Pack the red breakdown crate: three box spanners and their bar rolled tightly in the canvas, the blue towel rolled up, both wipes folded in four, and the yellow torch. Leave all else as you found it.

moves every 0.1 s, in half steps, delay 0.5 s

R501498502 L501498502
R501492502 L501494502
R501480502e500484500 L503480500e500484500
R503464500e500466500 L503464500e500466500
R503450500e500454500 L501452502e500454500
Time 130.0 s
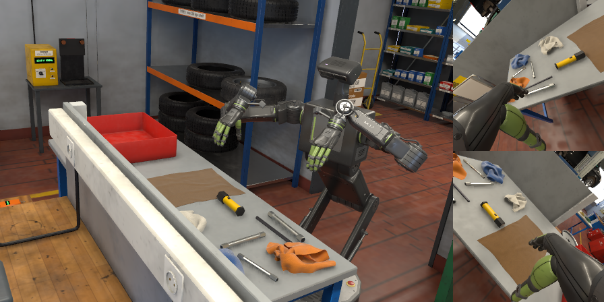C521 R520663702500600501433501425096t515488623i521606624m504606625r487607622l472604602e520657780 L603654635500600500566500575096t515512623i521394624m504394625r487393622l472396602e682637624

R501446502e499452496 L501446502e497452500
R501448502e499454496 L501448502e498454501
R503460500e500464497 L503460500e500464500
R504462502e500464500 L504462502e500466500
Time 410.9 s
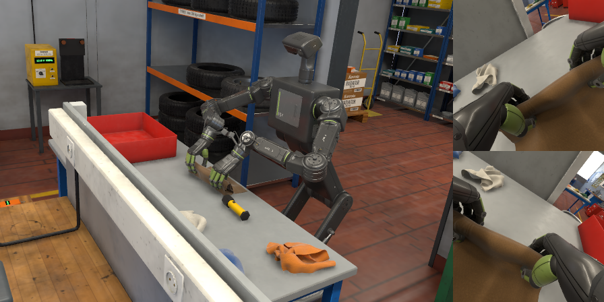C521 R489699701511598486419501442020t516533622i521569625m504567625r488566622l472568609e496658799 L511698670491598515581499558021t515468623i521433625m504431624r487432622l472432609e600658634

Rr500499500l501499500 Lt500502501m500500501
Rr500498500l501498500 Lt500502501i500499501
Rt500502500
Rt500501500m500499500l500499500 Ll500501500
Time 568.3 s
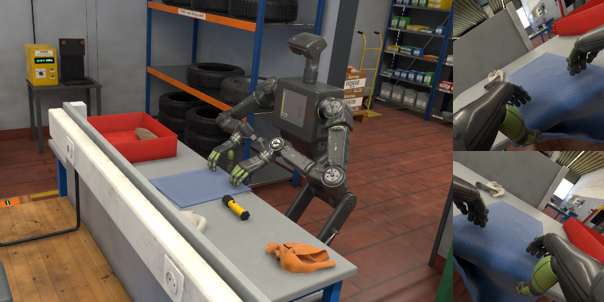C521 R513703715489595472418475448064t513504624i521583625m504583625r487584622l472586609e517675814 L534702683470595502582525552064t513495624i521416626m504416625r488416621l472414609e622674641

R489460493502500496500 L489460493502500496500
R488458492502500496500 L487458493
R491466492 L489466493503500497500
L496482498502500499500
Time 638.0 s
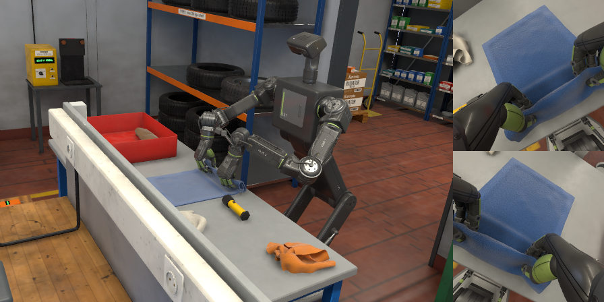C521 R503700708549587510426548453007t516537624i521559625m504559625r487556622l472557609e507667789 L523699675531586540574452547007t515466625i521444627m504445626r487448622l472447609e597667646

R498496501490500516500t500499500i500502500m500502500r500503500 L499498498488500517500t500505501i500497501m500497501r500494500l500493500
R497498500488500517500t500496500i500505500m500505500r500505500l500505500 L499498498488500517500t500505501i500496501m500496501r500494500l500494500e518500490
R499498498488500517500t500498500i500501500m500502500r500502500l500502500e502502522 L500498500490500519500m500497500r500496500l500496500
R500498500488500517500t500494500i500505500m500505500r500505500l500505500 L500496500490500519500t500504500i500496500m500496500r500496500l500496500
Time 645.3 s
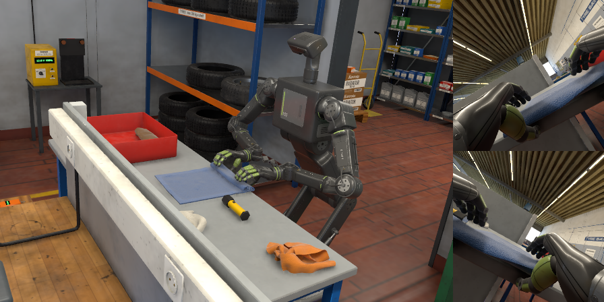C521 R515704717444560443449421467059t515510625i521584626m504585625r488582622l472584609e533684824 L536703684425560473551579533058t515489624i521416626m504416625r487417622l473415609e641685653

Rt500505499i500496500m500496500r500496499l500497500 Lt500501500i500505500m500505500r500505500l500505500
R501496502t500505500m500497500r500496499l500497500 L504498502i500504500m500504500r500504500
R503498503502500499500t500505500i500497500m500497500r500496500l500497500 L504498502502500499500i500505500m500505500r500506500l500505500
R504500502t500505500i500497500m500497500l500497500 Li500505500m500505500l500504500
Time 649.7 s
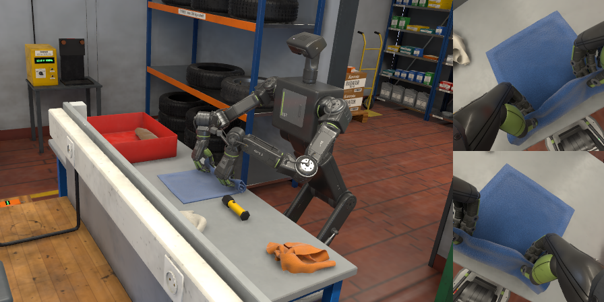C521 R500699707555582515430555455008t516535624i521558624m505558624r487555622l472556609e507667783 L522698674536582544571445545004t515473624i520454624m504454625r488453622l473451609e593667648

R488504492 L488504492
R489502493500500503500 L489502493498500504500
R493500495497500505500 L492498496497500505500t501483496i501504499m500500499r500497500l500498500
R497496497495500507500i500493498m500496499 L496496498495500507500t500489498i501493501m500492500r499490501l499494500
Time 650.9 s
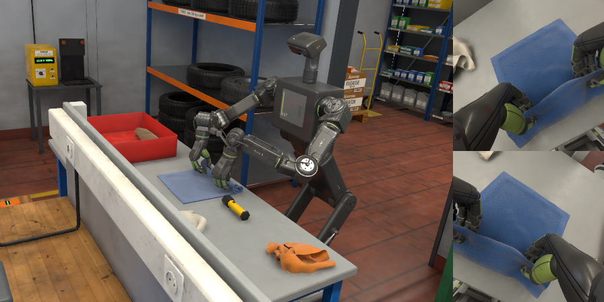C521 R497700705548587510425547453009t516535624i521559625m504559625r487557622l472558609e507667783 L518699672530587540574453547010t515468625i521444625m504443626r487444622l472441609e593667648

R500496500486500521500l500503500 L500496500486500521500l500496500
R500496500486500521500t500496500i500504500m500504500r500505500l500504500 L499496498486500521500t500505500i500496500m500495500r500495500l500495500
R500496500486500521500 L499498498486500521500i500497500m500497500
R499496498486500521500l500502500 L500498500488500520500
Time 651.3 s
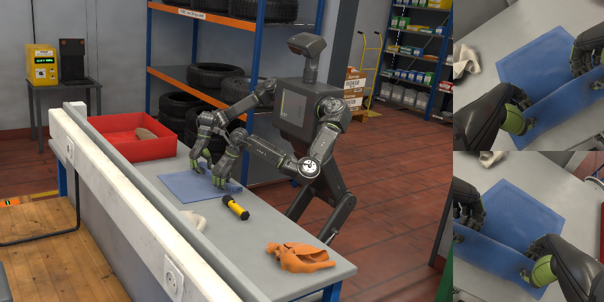C521 R496699704540591505422537450024t515527624i521566625m504566625r487566621l472568609e507667787 L517698671522591534578463550022t515470624i521433625m504434625r488435622l472433609e596668647

R500498500492500512500 L500496500493500513500
Le505496496
hold
hold
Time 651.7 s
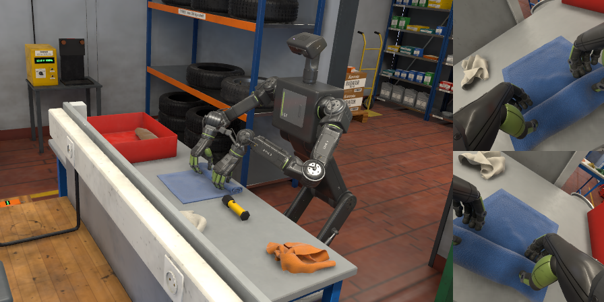C521 R495699703526597496417520447032t515523624i521570625m504570625r487570621l472573609e508669792 L516698670507597525583481553032t514476624i521430626m504430625r488429622l472427609e601671646

hold
hold
L503498503
hold
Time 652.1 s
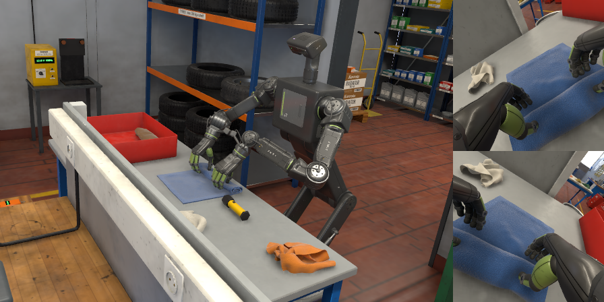C521 R494699703516598490416508446036t515521624i521572625m504572625r487573622l472574609e509671795 L515698670497598519584492553036t514478624i521428626m504428625r488427622l473425609e605672645

R503498503
hold
R501498502
hold
R503498500495500507500 L504498502495498507500
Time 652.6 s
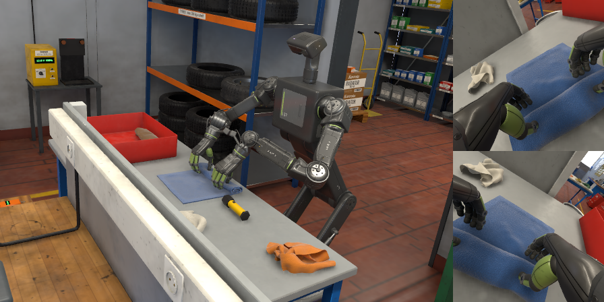C521 R494699703517598490416509446036t515521624i521572625m504572625r487573622l472574609e509671795 L515698670497598519584492553036t514478624i521428626m504428625r488427622l473425609e605671645

R505498503488500517500 L505500503490498516500
R507500505485500525500i500501500m500501500l500501500 L508500504485500523500t501501500m500499500l500499500
R507500505483502527500 L508500504483500527500
R507500505483502527500 L507500505483500527500
R507502505483500527500 L507502505483500527500t500501500
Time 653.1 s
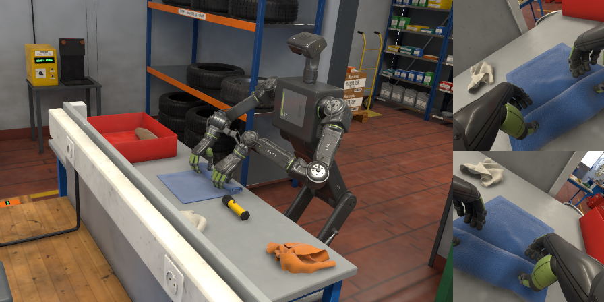C521 R494699703517598490416509446036t515521624i521572625m504572625r487573622l472574609e509671795 L515698670498598519584492553036t514478624i521428626m504428625r488427622l473425609e605671645

R505502503483500527500t500499500r500501500 L505502503483500527500i500499500r500499500
R505504503483500527500t500499501 L505504503483500527500t500501500
R511504507488500520500 L511506507488500520500t500501500
R517504512495500509500e511506520 L519506510495500509500
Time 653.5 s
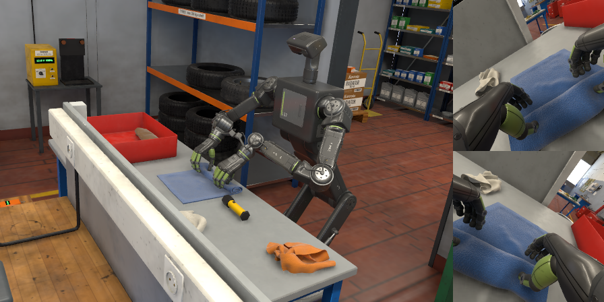C521 R495699703501598480416490447037t515521624i521573625m504573625r487573622l472575609e512674800 L515698670482598509584510554036t515479624i521428626m504427625r488427622l472425609e611675646

R523506515e505502516 L523506512t500503501
R527504517t499495500 L524504514t500506501e514502499
R528502519t499493500 L527504517t499507501e513502500
R528504519t499492501 L527504517t499509501e514504501
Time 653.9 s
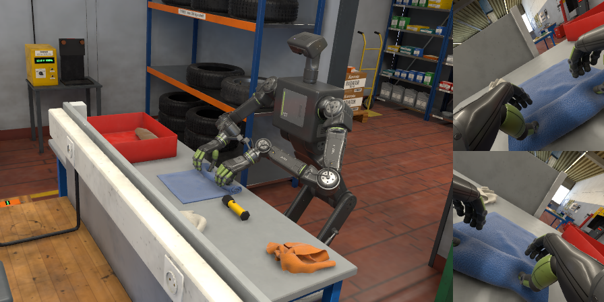C521 R495699703481593467421466450037t515521624i521573625m504573625r487574622l472575609e517678807 L516698671463593497579534551037t515479624i521427626m504427625r488427622l472425609e618679647

R527504517t499492501 L527504517t499509501
R527504517 L525504515t499510501
R527504517t499492501 L525504515
R528504519 L525504515t499510501
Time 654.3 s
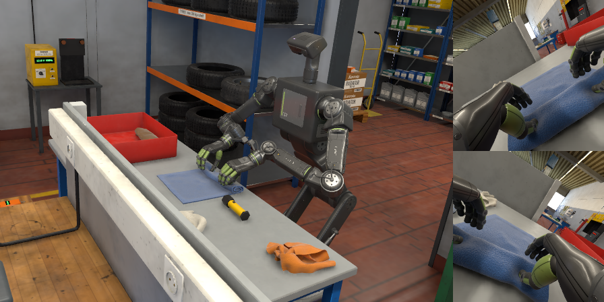C521 R499699706477591465422461450033t516525624i521573625m504573625r487574622l472575609e519679810 L520698673459591495578538550033t516475624i521427626m504427625r488426622l472425609e623680648

R528504519 L528506516
R526504520t499492500 L528504516t498509501
R523496515502500496500 L524496514502500496500t498509501
R516478510505500493500 L515480509504498492500
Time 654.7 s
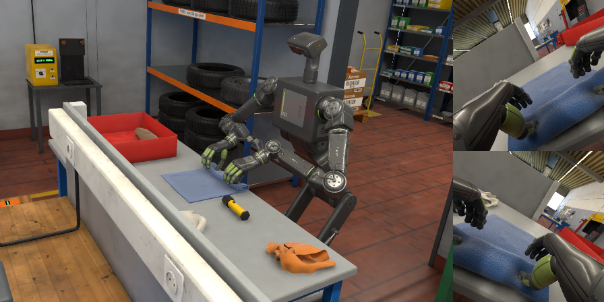C521 R505699710477591465422461450035t515523624i521573625m504573625r487574622l472575609e521680813 L525698677458591495578539550035t516477624i521427626m504427625r488426622l472425609e626681648

R512470508506500492500t499491500i500502500m500502500r500502500l500503500 L513472507504500492500t499510501i500498500m500498500r500498500l500497500
R516476510t499495500 L519476510503500495500e489494493
R523486515500500500500t501499500i500505500m500505500r500505500l500505500e500498503 L525484515500500500500t500502500i500495500m500495500r500495500l500495500e503498497
R527494517498500504500t501502500e506500511 L529492520497500505500t501497499e514504504
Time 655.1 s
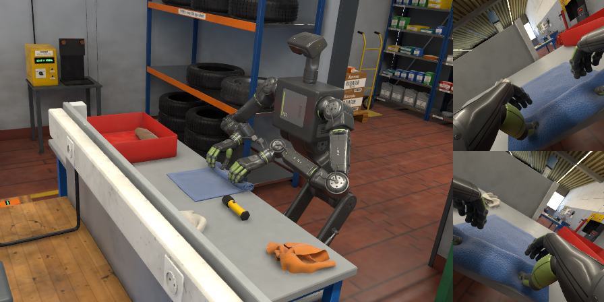C521 R510699713477591465422461450036t515522624i521573625m504573625r487574622l472575609e524681816 L529698679458591495578539550037t516479624i521427626m504427625r488426622l472425609e629682649

R524500517496500508500t501500500i500506500m500506500r500505500l500505500 L528502519494500508500t501498499i500494500m500494500r500494500l500495500
R521508514493500511500 L524508514493500511500
R518512509490500513500t500496500i500505500m500505500r500505500l500505500 L517510512493500513500t500503500i500495500m500495500r500495500l500496500
R512514508488500517500t500497500 L515514509490500516500t500503500l500496500
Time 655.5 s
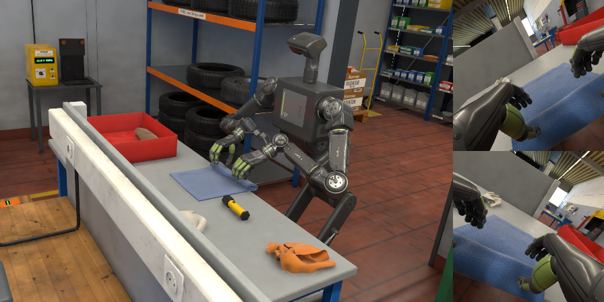C521 R514694715481593467421466449047t514512624i521574625m504575625r487575622l472577609e523681814 L534693682463593497579533551049t514489625i521426626m504426625r488425622l472422609e627682649

R508516506488500517500t500495500i500505500m500505500r500506500l500505500 L509516505488500517500t500505500i500495500m500495500r500495500l500495500
R507516505488500520500 L507518505487500519500
R504516502488500520500t500494500i500506500m500506500r500506500l500505499 L505518503488500520500t500506500i500494500m500494500r500494500l500496499
R504518502487500519500 L504518502488500520500
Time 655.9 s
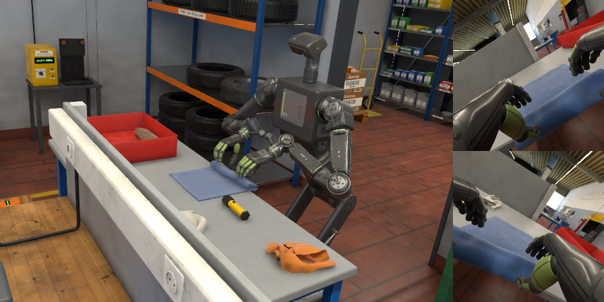C521 R518694718477591465422462450051t515513624i521580625m504580625r487580622l472582609e525682818 L539693685459591494578539550052t515487625i521421626m504420625r488420622l472418609e632683650

R503518500487500519500t500494500i500506500m500506500r500505500l500505498 L501518502488500517500t500506500i500494500m500494500r500494500l500495498
R500516500490500519500e511504507 L499516498488500517500
R495514497490500519500t500499500i500500501m500501500r501500500l500501500e506502501 L495514497490500519500t500501500i500500499m500499500r500499500l500498499
R489512493488500517500t500501500i500498500m500498500l500499501 L491512495490500519500i500502500m500501500r500502500
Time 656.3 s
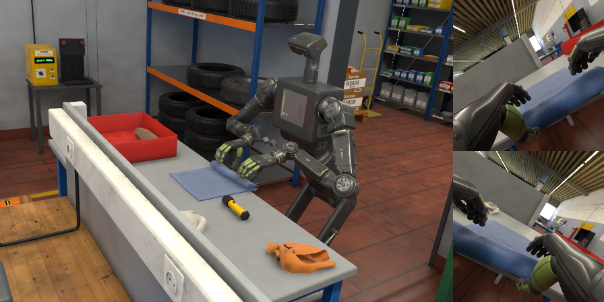C521 R520698720465583457429446455062t515508624i521585625m504585625r487586622l472589609e531683824 L541697687446583486571554545062t515492624i521415626m504415625r488414622l472411609e639684653

R487510490490500516500t500504500m500499500r500496500l500496502 L485510491490500516500t500496500i500504500m500504500r500505500l500501501
R481508487491500515500t501514500i500493500m500497500 L481508487490500516500t501492501m500502500r500504500e489502499
R483504488492500512500t501505500i500498500m500498500 L483504488492500512500t500497500m500503500
Rt501513500i500492500m500494500 L491502495t500492500i500504500m500502500
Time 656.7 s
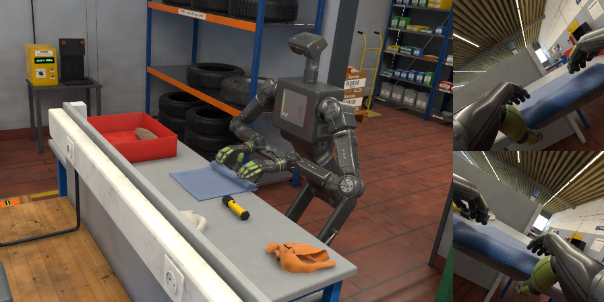C521 R520701719454573450438433460074t515502624i521592625m504592625r487592622l472593608e535684827 L541700687435573479563567540074t515497625i521408626m504408625r487408622l473409608e644685655

Rt500495500i500501500m500498500 Lt500503500i499500500m500501500r500501500l500501500
Rt500495500 Lt500494500i500505500m500503500r500506500l500506500
Rt499493500 Lt500504500i500499500m500501500r500499500l500499500
Rm500501500 Lm500500499r500498500l500500501
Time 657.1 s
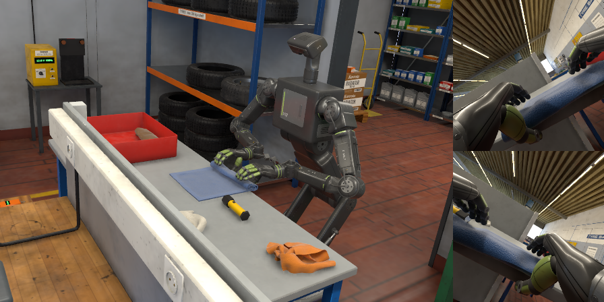C521 R517703717445562444447423466068t515506624i521589625m504590625r487589622l472590609e536685826 L537702684426562474553578534069t515495625i521412626m504411625r488411622l473410609e644686656

R500500500t500499500 Li500497500m500499500
R499500498t500501500 L499498498r500499500l500499500
hold
hold
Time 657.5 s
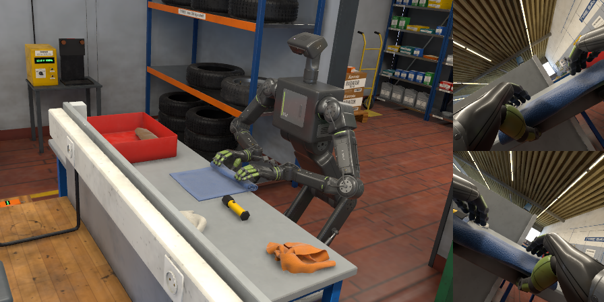C521 R515703717443560443449421467063t515508625i521586626m504587625r487588622l472590609e536686825 L536702684425560473552579532064t515492625i521414626m504413625r488413622l473412609e643686656

Rt500501500 L500500500
hold
Rt500504500i500498500m500498500r500497500l500498500 Lt500497500i500503500m500502500r500503500l500503500
R501498502m500499500r500494500l500494500 L501498502i500502500m500501500r500506500l500506500
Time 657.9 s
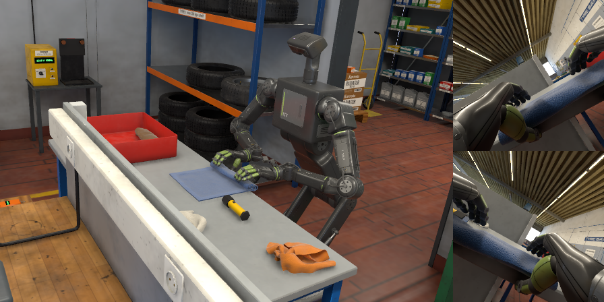C521 R515704716443560443449421467067t515505625i521587626m504587625r487588622l472590609e536686825 L536702684425560473552579533066t515494625i521413626m504413625r488412622l473412609e643686656

Rt500507500i500497500m500498500 L504498502i500504500m500505500r500504500l500504500
R503498503t500507500i500496500m500498500r500495500l500496500 L504498502t500497500i500503500r500503500l500502500
Rt500507500m500497500r500497500l500498500 L504498502i500504500m500505500r500503500l500503500
R503498500t500506500i500496500m500497500r500496500l500497500 Lt500497500i500504500m500504500l500503500
R503496500t500506500i500496500m500496500r500496500l500496500 L504498502t500497500i500505500m500505500r500505500l500505500
R504496502t500506500m500496500r500496500 Lt500497500i500504500
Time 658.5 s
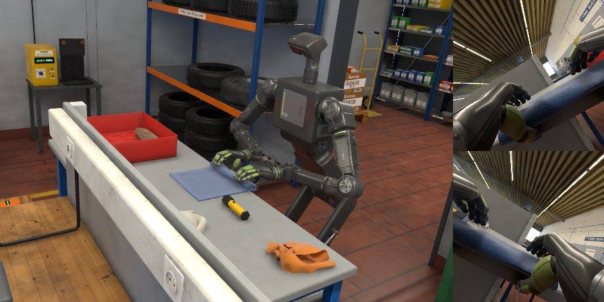C521 R515704716444560443449421467064t515507625i521586626m504586625r487586622l472587609e536686825 L536703683425560473552579532063t515492625i521414626m504414625r488414622l472413609e643686656

Rt500507500i500497500m500496500r500496500l500497500 L503498503t500496500i500505500m500505500r500505500l500505500
R501498502t500506499i500496499m500496499r500496500l500496500 Li500504500r500504500l500503500
R503498503t500506499i500496500m500496500r500496500l500496500 L504496502t500496500i500505500m500505500r500505500l500505500
Rt500507499i500496500m500496500r500496500l500496500 Lt500495500i500504500
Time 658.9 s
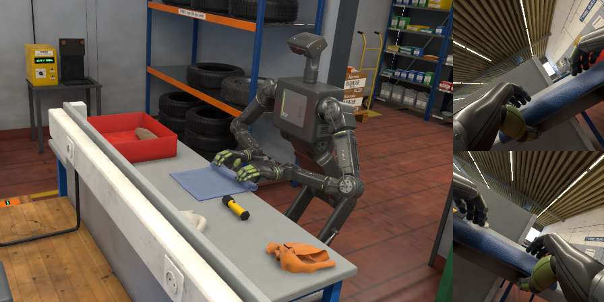C521 R516704717443560443449421467056t515511625i521582626m504584625r487580622l472582609e536686825 L537702684425560473552579533056t515490625i521418626m504419626r488419622l472418609e644686656

R503498500i500497500m500497500r500497500l500497500 L504498502t500490500i500506500m500505500r500505500l500505500
R503498500500500497500t500505500i500496500m500497500r500497500l500496500 L503500503502500499500t500495500i500505500m500505500r500505500l500504500
R504498502502500496500t500505500m500497500r500497500 L501500502503500497500t500494500i500506500m500505500r500505500l500505500
R503500503t500505500i500497500m500497500r500497500l500497500 L503500500503500497500t500494500i500505500m500505500r500505500l500505500
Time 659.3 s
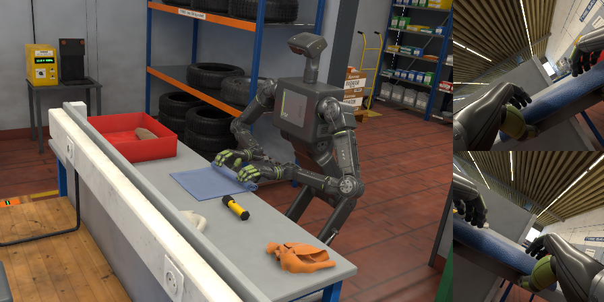C521 R516703717443560443449421467048t515515625i521578626m504580625r487576622l472579609e536686826 L537702684425560473552579532048t515486625i521423626m504424626r488423622l472422609e644686656

R503502503503500497500t500505499i500496499m500496500r500496500l500497500 L504500502502500496500i500506500m500506500r500506500l500505500
R504502502502500496500t500505499m500496500r500496500l500496500 L504500502502500496500t500493500i500505500m500506500r500506500l500505500
R503500500502500496500t500504499i500496500r500496500 L503500503t500494500i500506500m500506500r500506500l500505500
R503500500502500496500t500504500i500497500m500497500l501497500 L503502503502500496500t500494499i500506499m500506499r500506500l500505500
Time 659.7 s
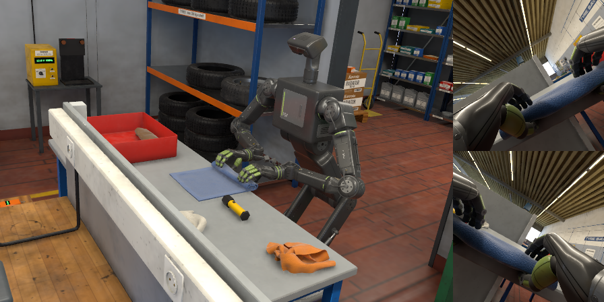C521 R517703717444560443448421467038t515521624i521573625m504575625r487572622l472573609e536686826 L538702685425561473552579533033t515478625i521430626m504430626r488429622l472428609e645686656

R504500502503500497500t500505499i500496499m500497499r500497499 L504504502503500495500t500493499i500507499m500507499r500506500l500505500
R503502503503500497500t500506499i500495499m500496499r500497499l500497500 Lt500492499i500507499m500507499r500506499l501505500
R501502502503500495500t501507498i500495499m500496499r500496499 L503502500503500495500m500502499r500507499l501505500
R497492500509500485500t501507499i500495500 L499492498510500484500t500498499i500507499r500507499l500505500
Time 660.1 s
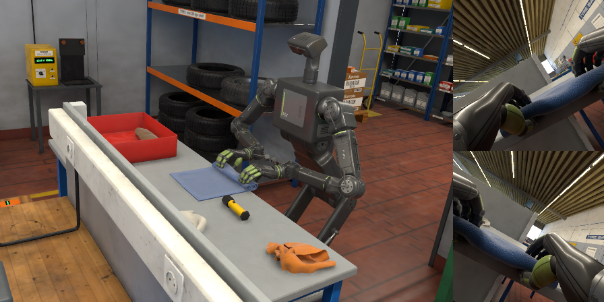C521 R517704718445563444446423466028t515527623i521569625m504570625r487568622l472569609e536685827 L538702685427563474554577534022t515473625i521436626m504436626r488436622l472433609e645686656

R493482498515502475500t501507498i500495499m500496499r500496500l500498500 L495482497515500475500t500492498i500505499m500504499l500506500
R491480495519500469500t501507498i500494498m500496499r500496500e470490483 L493478495519500472500t501485495i499508497m500506498e470492483
R491478495519500469500t501508497i500493498m500495499r500496500l500497500e464488475 L491478495520500471500t501478493i499510496m500507498e462490482
R491480495520500471500t501508498e464488472 L489480493519500469500t501478493e458490483
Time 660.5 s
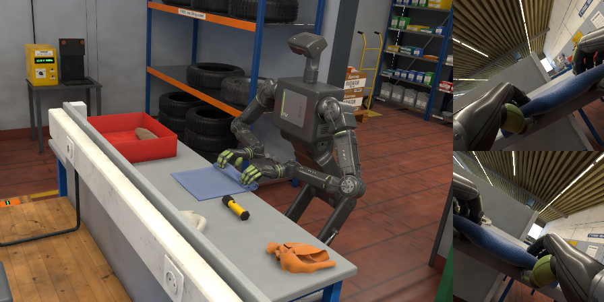C521 R518704718447565446444425464020t515531623i521565624m504568624r487566622l473566609e537685827 L539703685428565475556575535014t515469625i521440626m504440626r487441622l472440609e645686656

R489482493520500471500m500497500e465490467 L489480493519500469500m501506498r500502500e453490484
R490482490517500470500i499494499m500497500e465488464 L489482493519500469500e449488485
R488484492517500470500t501508498i499493499r500498500l500499500 L487482493519500469500e446488485
R488486492519500469500t501509497m500496499l500498500 L485484491519500472500i499511496
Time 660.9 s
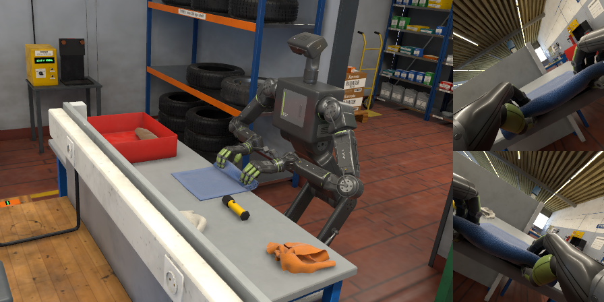C521 R517702718458578453433439458012t516536622i521563624m504564624r487563622l472564609e533684825 L539700685439577482566562543012t515469625i521443626m504441626r487446622l472446609e642685654

R488488492519498472500t501510497i500492498m500496499r500497500 L487486493517502473500
R493490495512498483500t501511496m500496499r500497500l500498500 L493490495512502483500
L500496500505500493500
Rt501512496i499492498m500496499l500498500
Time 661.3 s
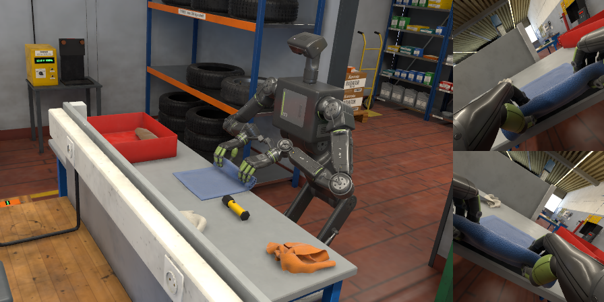C521 R516699717475590464423458451010t516537622i521562624m504563624r487561622l472562609e525682818 L537697684456590493576541549010t515467625i521443626m504442625r487447622l473447609e632683650

hold
Rr501498499
Rt501513496
R496498498505502493500i500492497m500496499 L497496497505500493500
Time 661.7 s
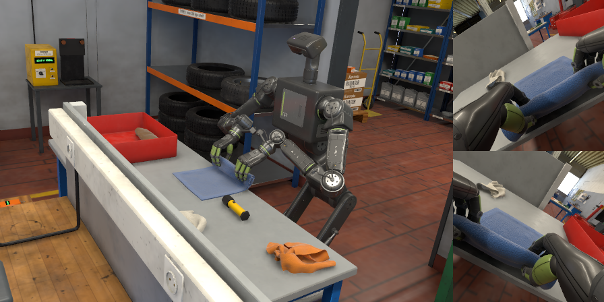C521 R513696715495597476417483447010t515536623i521560625m504561624r487558622l472560609e519679811 L534695682476597506583518553010t515467625i520443626m504443625r487448622l473447609e622680648

R491494495512502483500r500498500 L489492493510500481500
R484492490517500473500t501514496l500499500 L483492488517500473500
R481492487519498469500 L480492488519500469500
R481492487519500469500r500498499 L480492488517500470500
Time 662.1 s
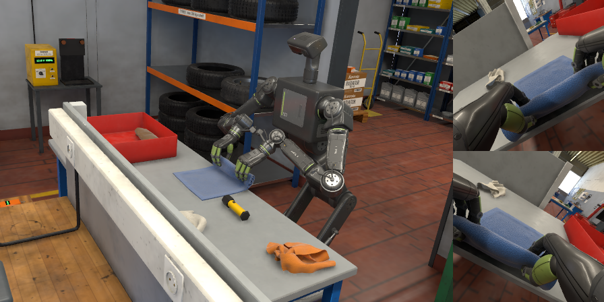C521 R514696716495597476417483447009t515535623i520560625m504560624r487558622l472558609e519679810 L535695683476597506583517553010t515467625i520443626m504443625r487448622l473447609e622680648

R483494488519500472500i500491498m500496499 L480494488519500472500
R483496488519500472500r500498499l501499500 L480498488519500472500
R480500488519500472500t502515495m500495499r500498500e480478460 L479498486517500470500
R479504486517500473500i499491497r500497500l500498500 L477502485517500473500m500505498
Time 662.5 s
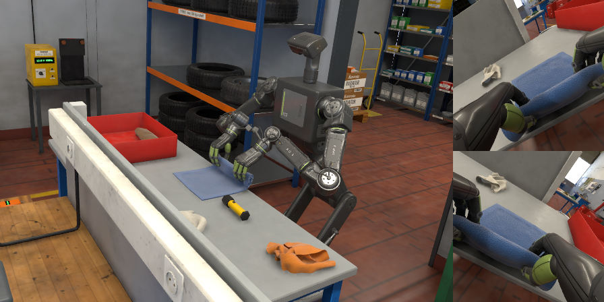C521 R512696715506598484415497447009t515535623i521559625m504559625r488557622l472558609e516677805 L533694681488598513584503554009t515467625i520443626m504443625r487448622l473447609e616679648

R479506486515500475500t502517495i499491497 L479506486515500475500
R481506487514500479500t502517494m501495498 L481510487514500479500
R483508488512500483500i500490497l500499500 L481510487513500481500
R485512491509500485500t502518494r500498499 L483512488510500484500
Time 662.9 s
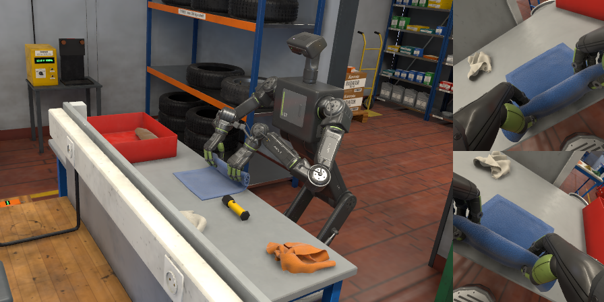C521 R508695712529596498418523448009t515535624i521559625m504559625r487556622l472557609e512674796 L529693679510596527582477553009t515467625i520443626m504443625r487448622l473447609e606675648

R487514490507500489500 L484514490507500489500
R488512492505500493500 L485512491503500495500
R488506492m500495499r501498500l500499500 L488508492
R487502493498500501500 L488504492498500501500
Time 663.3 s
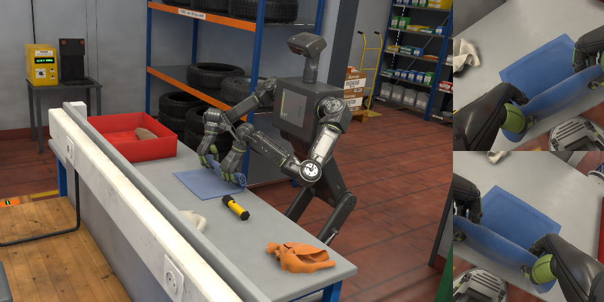C521 R504696709547588509425545452009t515534624i520558625m504558625r487554622l472555609e509670787 L524695676528588538575455548009t515467625i520443626m504443625r487448622l473447609e597672650

R489500493498500504500 L488502492
R491498495498500504500t501515495i499492497r500498499 L489500493497500503500t501481494i500509497
R495498497497500505500t501512496i499493498m500497499r500498499 L493498495495500507500t501487496i500505498m500503499r500498500l500497500
R499496498495500507500t500511497i500494498r500499499 L497496500496500508500t500496499i501499500m500498500r500493500l500494500
